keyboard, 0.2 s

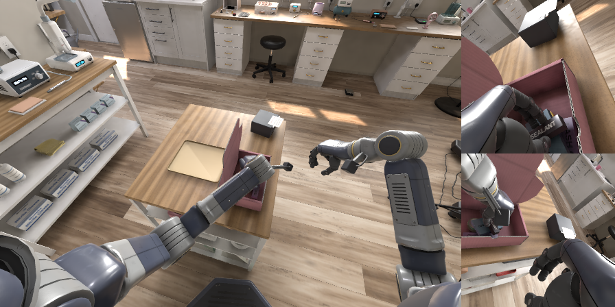R 294 507 362, 0 100 0, -52 0 86, 24, tips 15 27 124, 24 66 126, 6 67 125, -10 40 66, -21 39 60. L 90 655 431, 0 100 0, 8 0 -100, 15, tips 15 -32 124, 23 -61 126, 7 -62 125, -10 -43 56, -22 -42 51. Base. Head 4 50. Camera 1510, 0 77 64, 100 0 0

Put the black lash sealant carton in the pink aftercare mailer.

L> f3 x15 thumb -1 7 2 index 0 -3 1 middle 1 -3 1
